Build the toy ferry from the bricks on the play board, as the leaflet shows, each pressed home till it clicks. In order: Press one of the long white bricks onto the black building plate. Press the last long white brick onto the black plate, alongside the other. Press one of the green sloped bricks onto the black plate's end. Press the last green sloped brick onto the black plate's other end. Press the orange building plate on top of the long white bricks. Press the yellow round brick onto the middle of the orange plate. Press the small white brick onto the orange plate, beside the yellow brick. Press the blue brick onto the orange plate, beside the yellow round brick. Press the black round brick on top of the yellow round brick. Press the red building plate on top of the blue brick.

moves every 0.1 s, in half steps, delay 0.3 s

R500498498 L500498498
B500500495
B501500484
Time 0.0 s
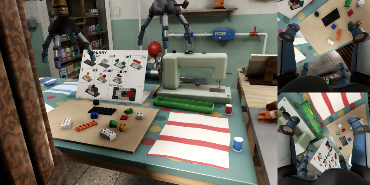C521 R528533490500600500400500509196t500390679i609500679m500609679r391500679e446470425 L421546483500600500600500491196t500610679i610500679m500390679r390500679e333480427

R502500496 B503500468
B504500454
B505500443
B505499436
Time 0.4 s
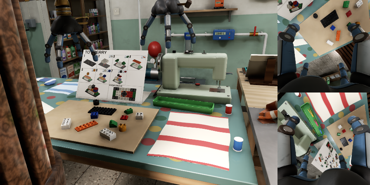C521 R532533486500600500401500512196t500390679i609500679m500609679r391500679e448470424 L425546483500600500599500488196t500610679i610500679m500390679r390500679e335480429

B506499432
B505500432
B505500437
B504500445
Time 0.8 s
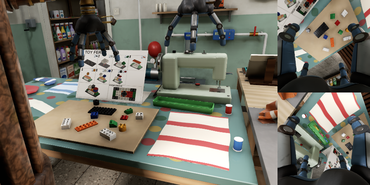C521 R562533463500600500405500532196t500390679i609500679m500609679r391500679e467470419 L457546483500600500595500468196t500610679i610500679m500390679r390500679e358480449

B503500457
B502500470
B501500486
hold
